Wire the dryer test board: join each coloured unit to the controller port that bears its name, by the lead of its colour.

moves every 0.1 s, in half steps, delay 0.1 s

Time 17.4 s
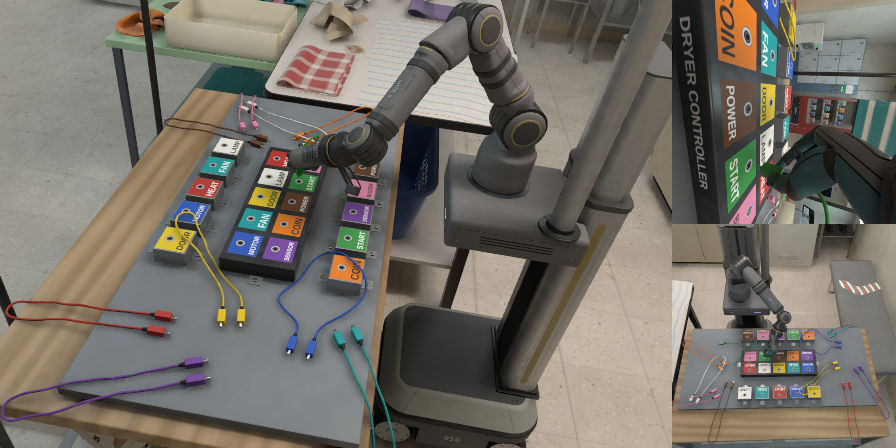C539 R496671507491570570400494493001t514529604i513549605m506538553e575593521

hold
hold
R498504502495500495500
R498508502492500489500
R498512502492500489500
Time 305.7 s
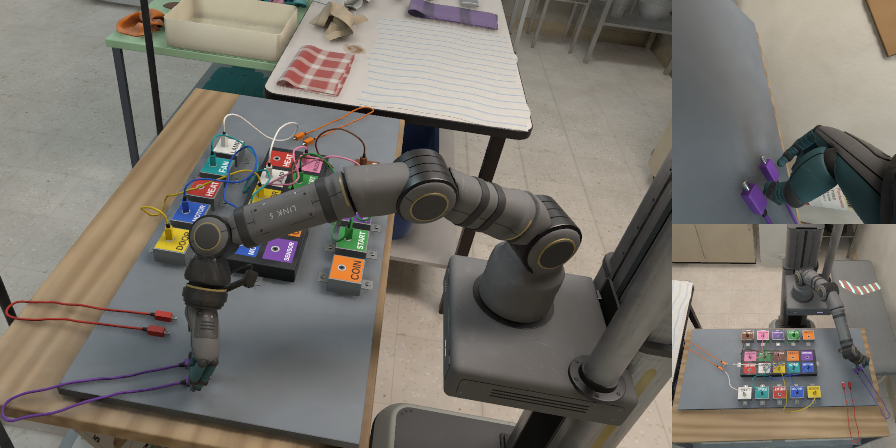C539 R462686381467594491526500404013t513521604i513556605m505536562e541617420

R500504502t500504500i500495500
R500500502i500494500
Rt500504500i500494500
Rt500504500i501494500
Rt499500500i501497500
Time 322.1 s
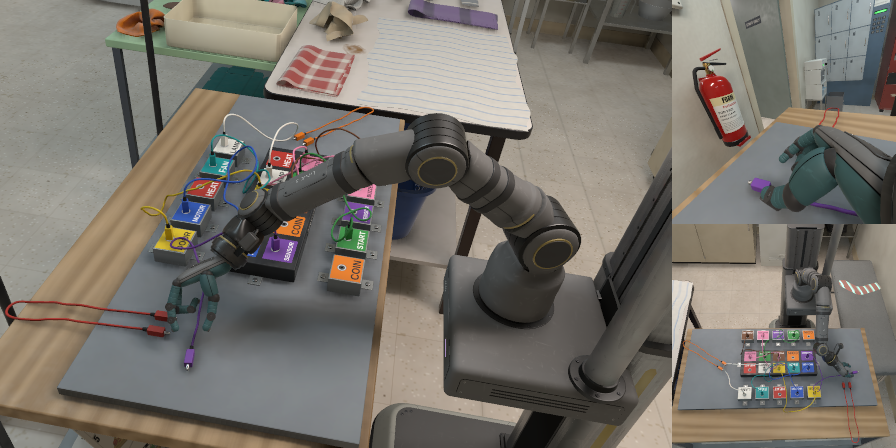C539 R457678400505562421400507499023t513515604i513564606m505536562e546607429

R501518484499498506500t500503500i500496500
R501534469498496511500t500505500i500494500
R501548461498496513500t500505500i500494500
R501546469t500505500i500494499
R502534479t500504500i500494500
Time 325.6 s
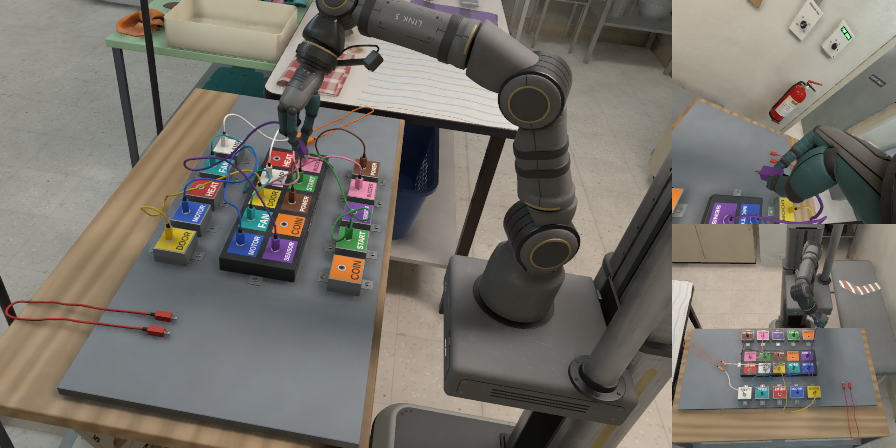C539 R497617446500600499440500420002t513527604i514547605m505538553e578584436

R587502605529442550500
R585502603523444551500t505525489
R583502601519444551500
R580508600515446550500
R576518596513450549500
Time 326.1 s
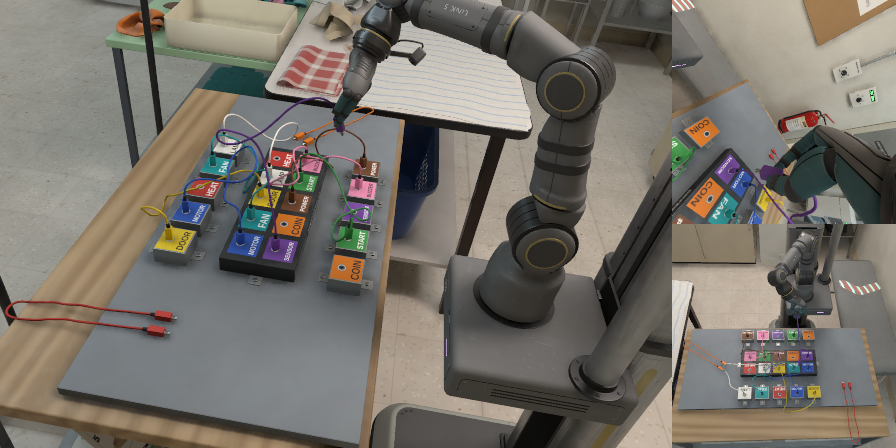C539 R513617467464593510476500403002t514527604i514547606m505538553e592581438

R568542590508454545500t503523490i505478488
R559576579505460542500t502520492i504480490m500500499
R543612561504468532500t501513495i502487494
R527642540501480520500t501511497i502488496
R514660520502488510500t501513496i502487495
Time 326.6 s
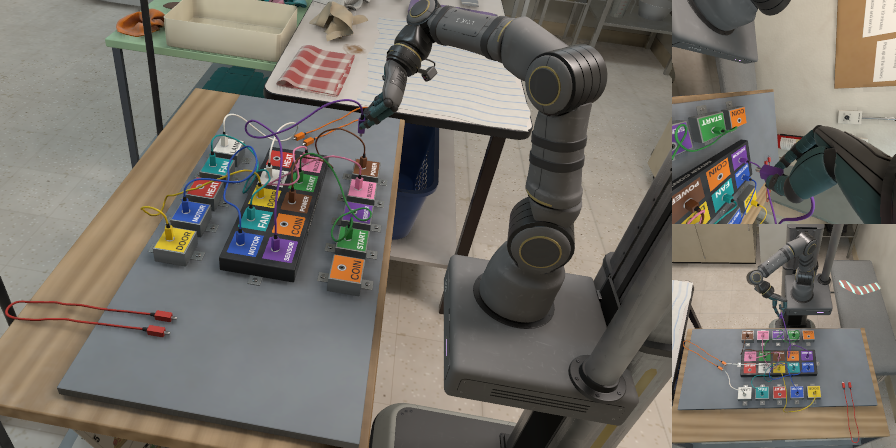C539 R525630483437578499504502400003t514527604i513547605m505538552e590581442

R505668507t501515495i503484494
R502660500t502518493i504482492
R502642500t502521492i504479490
R502616498t502523490i505477488
R500588500t502525489i505475487
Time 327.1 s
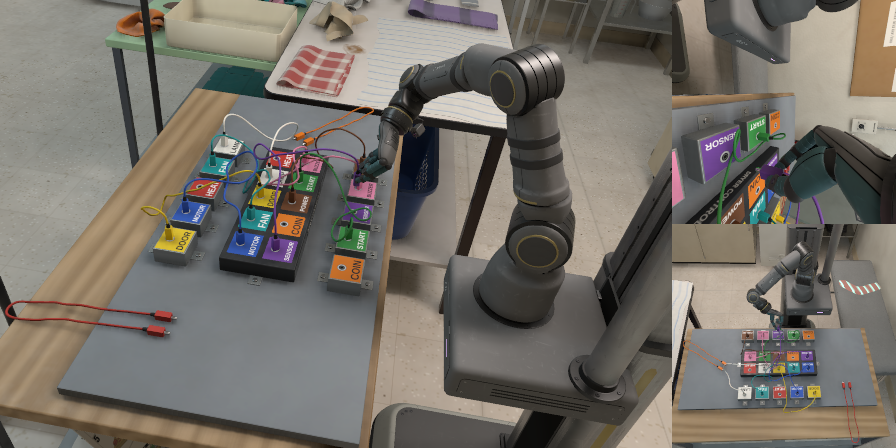C539 R526661484435576496508502400003t514527604i513547605m505538552e578585447

R500558500
Rt502522491i505478489
R500512500t501514495i503485494
Rt501511497i502489496
Ri501488495
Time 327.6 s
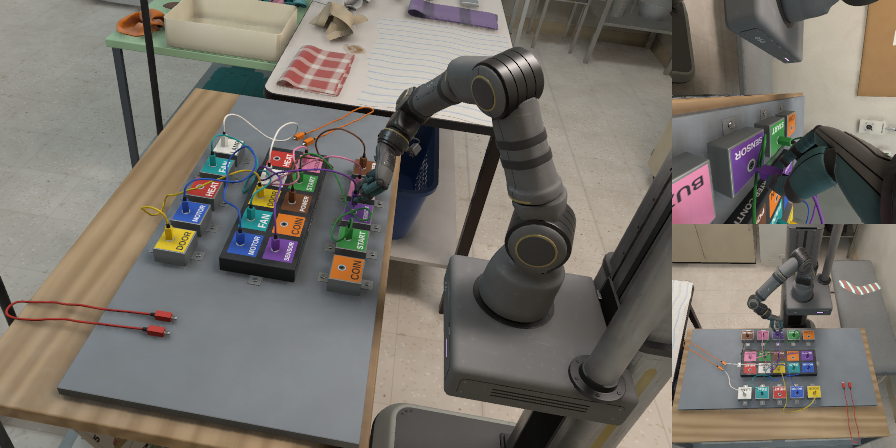C539 R526671484435576497508502400003t514527604i516547606m505538552e572588451

hold
hold
hold
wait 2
R500500498498500502500
R501502496497500505500
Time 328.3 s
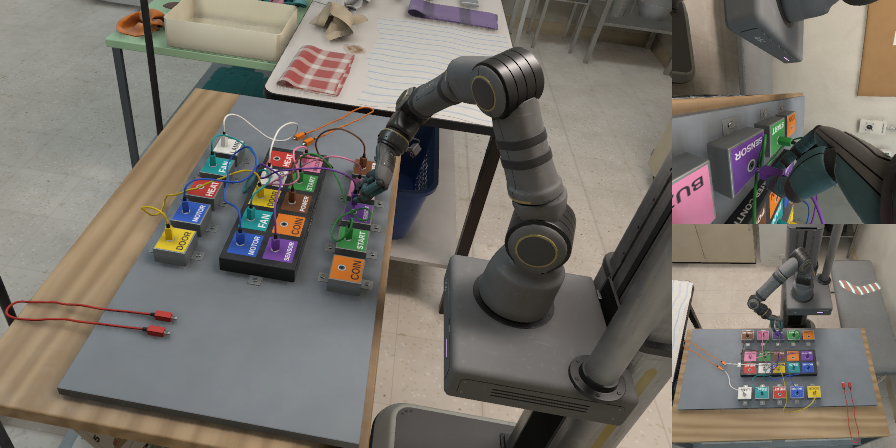C539 R526671484435576497508502400004t514526605i514547605m505538552e572588451

R501508496
R502512498
R500510500
R498508500
R497504494
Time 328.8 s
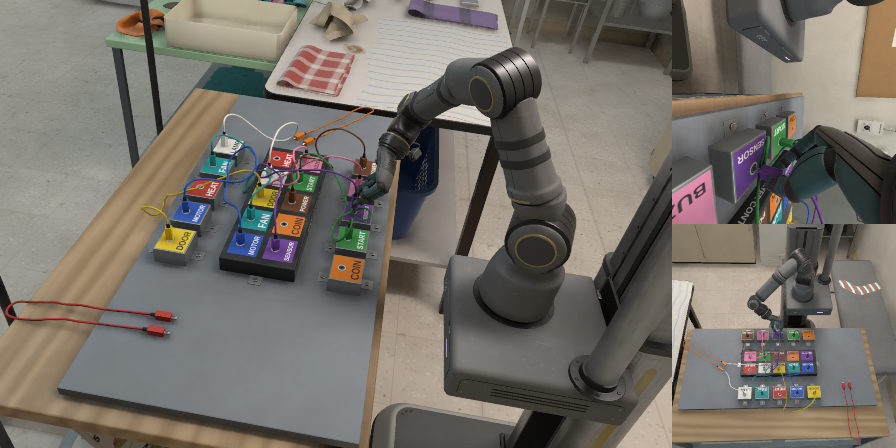C539 R526673483433575496508501400004t514526605i514547605m505538552e572589451

R494502489
R491500485
R491500483
hold
R497498494
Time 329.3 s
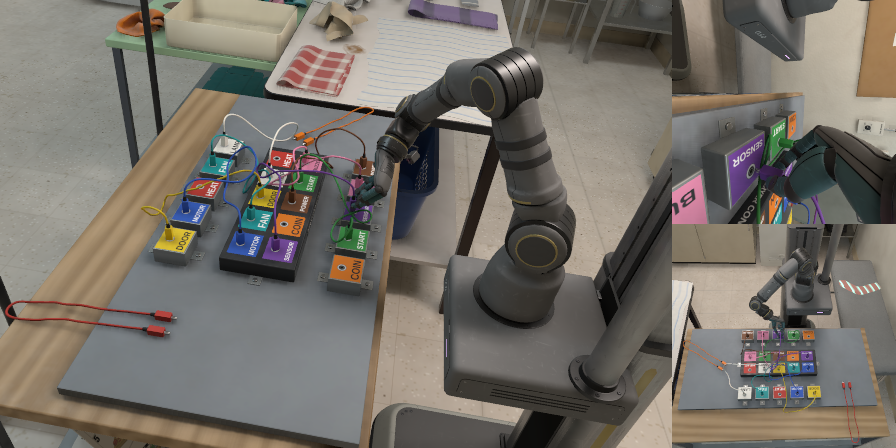C539 R525673481433575496508501400004t514526605i514546605m505538552e572589451

R501498506
R506498513t501513496i502489496
R507500517
R507500515
hold
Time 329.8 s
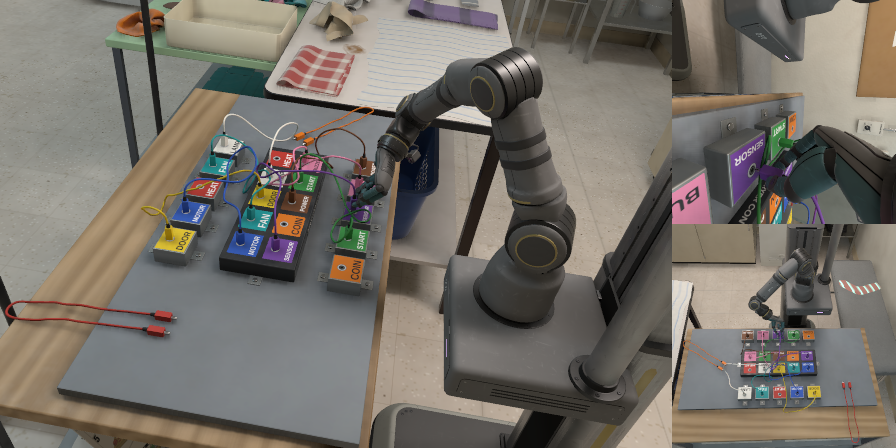C539 R526673482433575496508501400003t514526604i514547606m505538552e572589451

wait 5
R498500500
hold
hold
hold
R500500500498500502500
R500504500
R500506500
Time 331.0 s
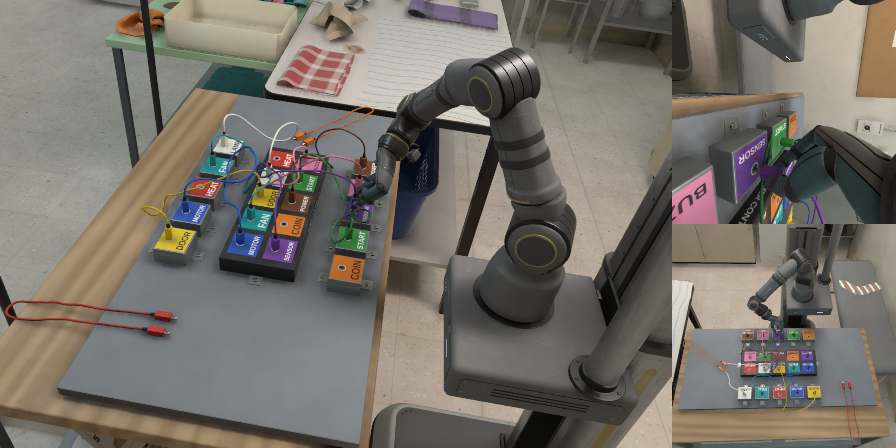C539 R526673483433574496508501400003t514526604i514547606m505538552e571589452

R500508500
R500508500
R500508500
Rt502515495i502486495
Rt503518494i503484493
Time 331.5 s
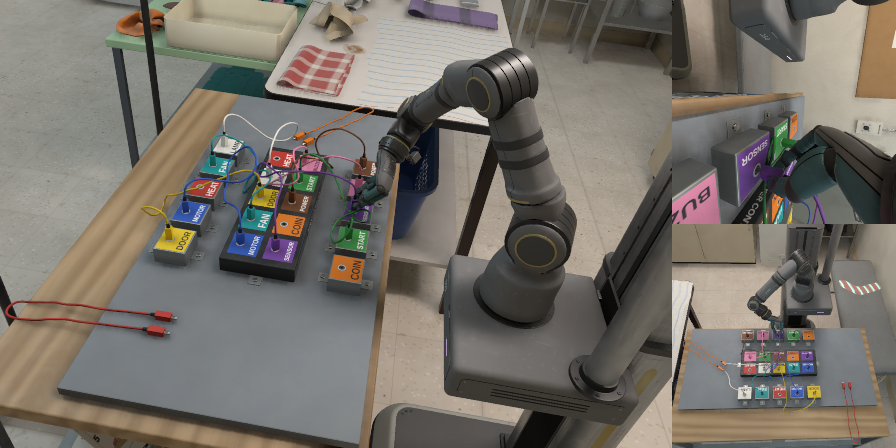C539 R526674483433574495508501400003t512527604i514547606m505538552e571590452

Rt504520492i504481491
Rt504522491i503478489
Rt504524490i503475487
R498502502t505525489
R499504504t506528486i506472483
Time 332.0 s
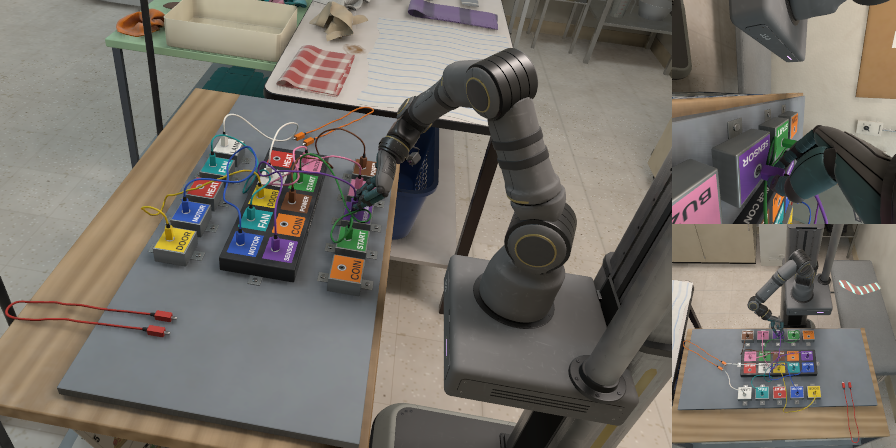C539 R526675483433574495508501400002t512528604i514547606m505538552e571590452

R499508508t506529486i506471483
R499510508
R499512508500496500500
R497514509500488500500
R497514509502480500500
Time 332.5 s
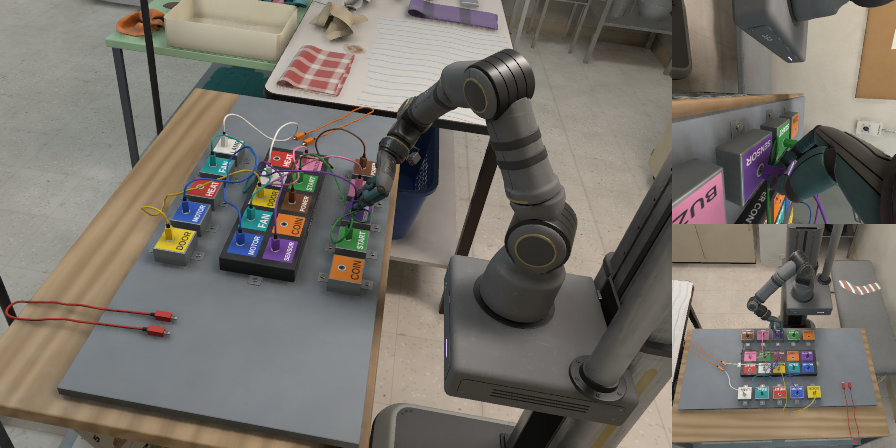C539 R526675484432573494509500400002t513528604i513547605m505538552e570590453

R495516509502472498500
R495516509502466498500
R495514509500462498500t503530485i507468481
R495514509500460500500
R495512507500468500500
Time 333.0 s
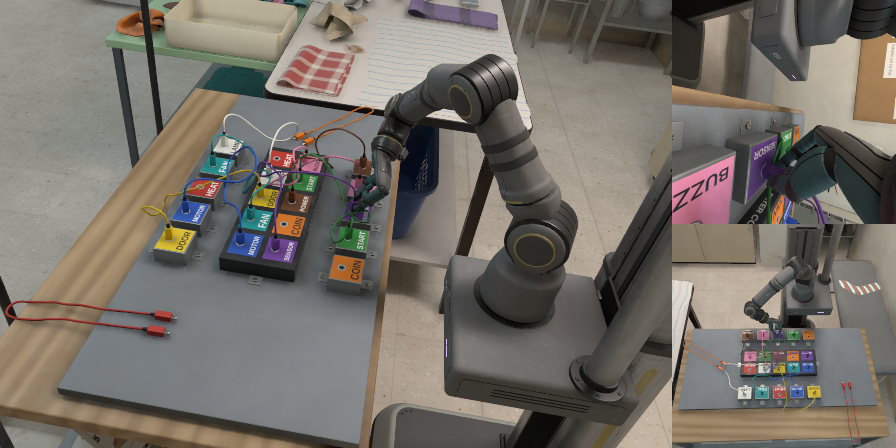C539 R526676484435574480530500404001t513529604i513548606m505538552e565595456

R496504503502478500500
R496502501
hold
hold
R498502500
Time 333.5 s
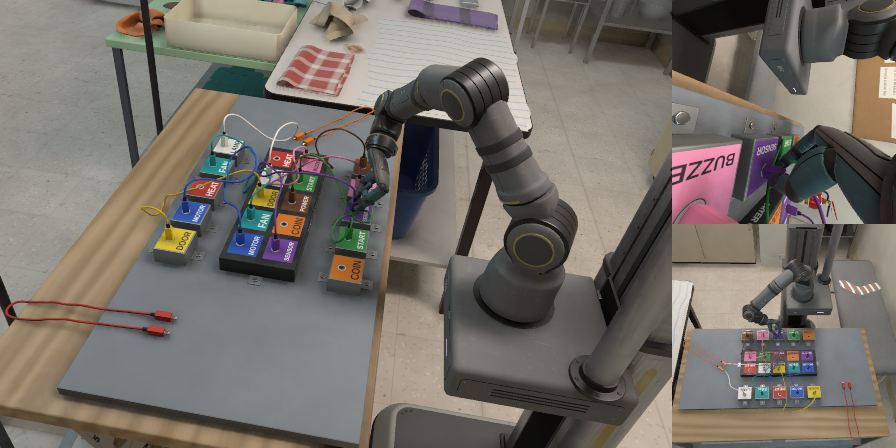C539 R526676484438574473541501409001t513530603i513549606m505538552e563597458

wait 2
R498502500t503528486i507467481
R498500500t502520491i505475488m500500502
Rt500504498i501494496m500499504
R498498500t500493501i500507499m500499508
R502492502t499491501i499509499m500499505
R509482505t499491501i500509500
R522464510t500495500m500500502
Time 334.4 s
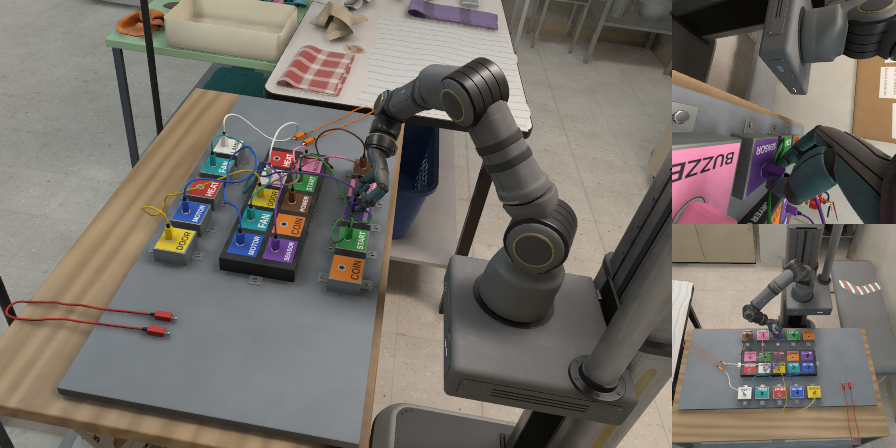C539 R526676484438574473541501409008t513525604i513554605m505536559e563597458

R533448515t500499500i500501500
R540438517m500500502
R540440517m500500502
R528456511
hold
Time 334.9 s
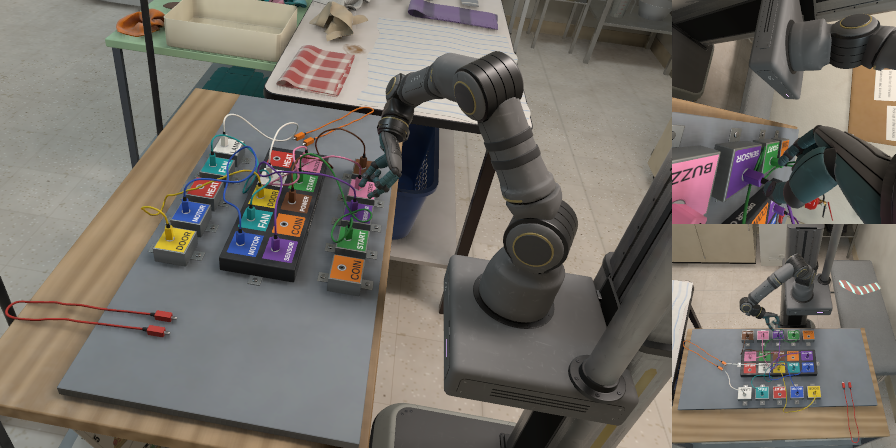C539 R532667487438574473541501409014t513521604i513558605m505536561e568593457

hold
hold
hold
R493474497500502498500t500496500i500504500
R481450487t500494500i500506500
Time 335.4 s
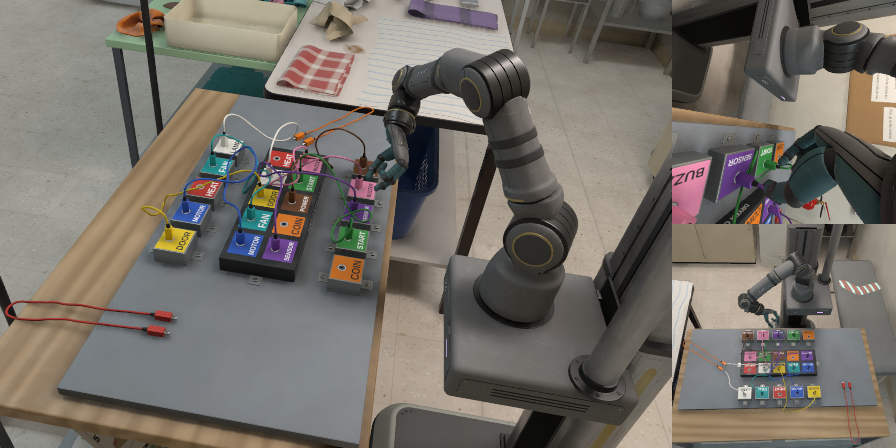C539 R534663488438574473541501409014t513521604i513558605m505536562e569592456

R452436458501508496500
R422440426503512491500
R396456403504518489500
R383472390504520487500
R378486385504520487500
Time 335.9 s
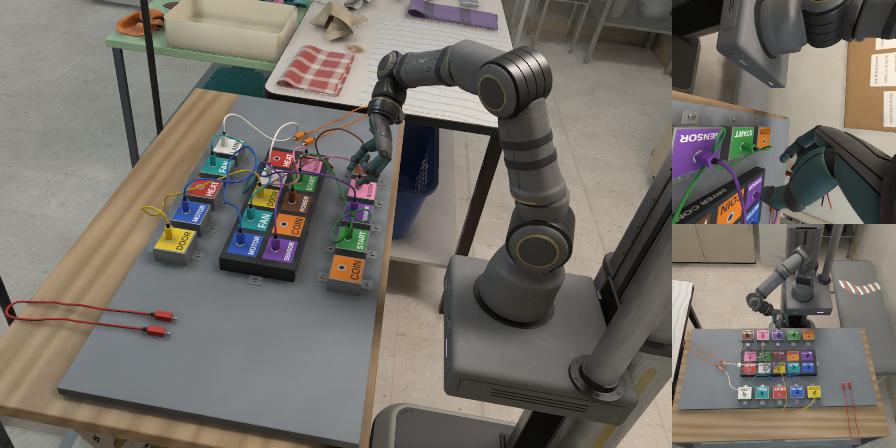C539 R521653476440577479534501406023t513515604i513564605m505536562e574587448

R378494385502520487500
R378498385502522486500
R378498385502522486500
R376498386502522486500
R376500386502522487500e455520461
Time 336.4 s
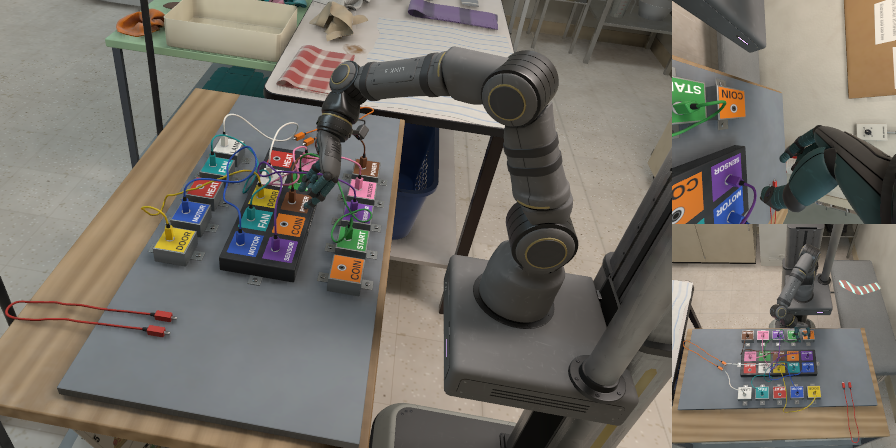C539 R497652454446584489521500402023t513515604i513564605m505536562e574586440

R376500386502522487500
R376504386502522487500
R376512386500522488500
R377522388500522488500
R379536389500520486500
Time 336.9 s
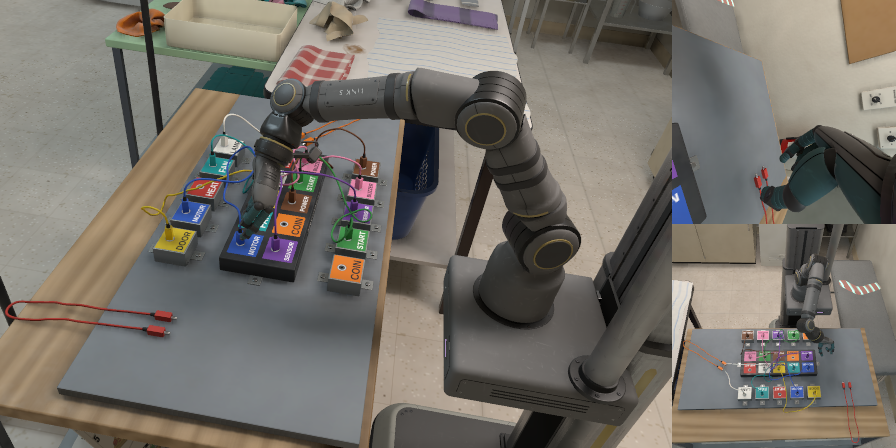C539 R473653431454589497506500400023t513515604i513564605m505536562e563591432

R382548393500520486500
R386566396498520488500
R396578405498520488500
R415588421498518490500
R435588442499514492500
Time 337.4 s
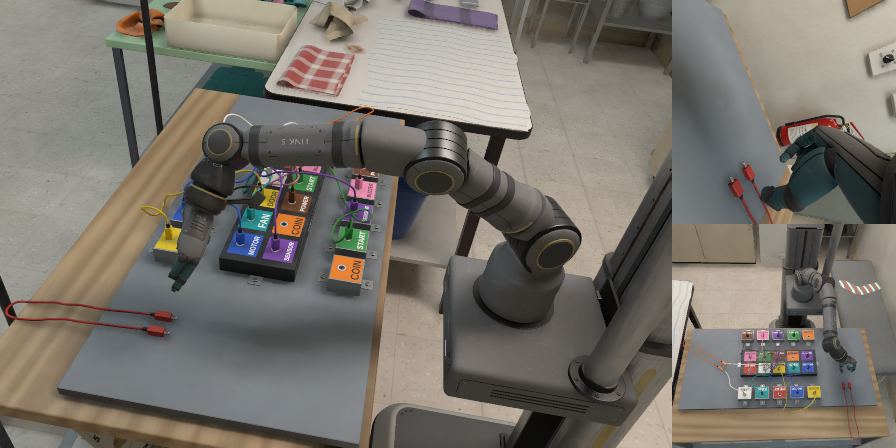C539 R450664410463593503492500400023t513515604i513564605m505536562e546608425

R462580468
R481564487
R493542497
hold
hold
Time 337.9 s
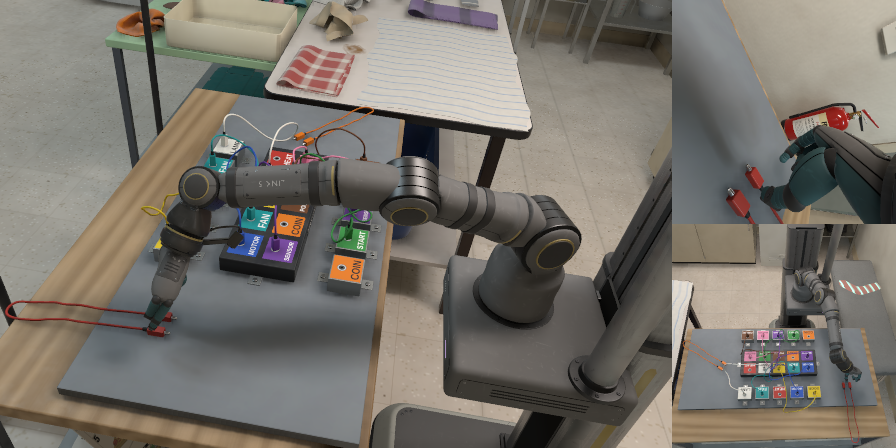C539 R444677403466594504487500401023t513515604i513564605m505536562e538623424

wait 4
R501498504
hold
hold
R494516503498502500500t500505500i500496500
R487532504496502501500
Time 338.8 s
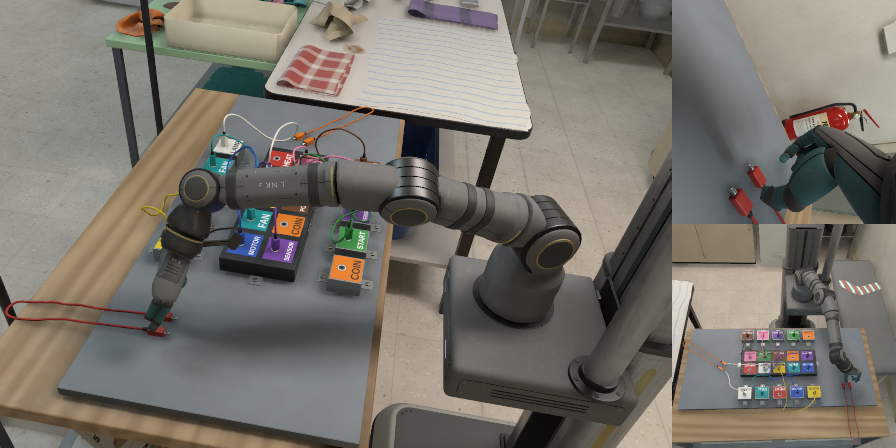C539 R444678404466594504487500401023t513515604i513564605m505536562e538623424

R483544505t500505500i500496500
R485544505496500501500t500504500i500496500
R490534502t500504500i500496500
R496522501i500496500
Rt500504500i500496500
